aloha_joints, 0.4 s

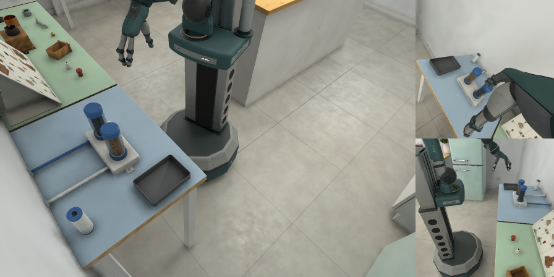R joints -1 -17 133 28 1, 445 22 1092, 0 1 -100, 100 1 0, 96, tips 15 -12 123, 21 106 124, 4 106 125. Torso joints 599. Base. Camera 965 533 1566, -56 -27 -78, -49 87 6
[-0.018, -0.302, 2.315, 0.483, 0.014, 1.00, 0.015, -0.012, 0.123, 0.021, 0.106, 0.124, 0.004, 0.106, 0.125, 0.599, 0.000, 0.000, 0.000]

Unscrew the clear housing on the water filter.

[-0.019, -0.304, 2.316, 0.483, 0.015, 1.00, 0.015, -0.012, 0.123, 0.021, 0.106, 0.124, 0.004, 0.106, 0.125, 0.599, 0.028, 0.002, 0.160]
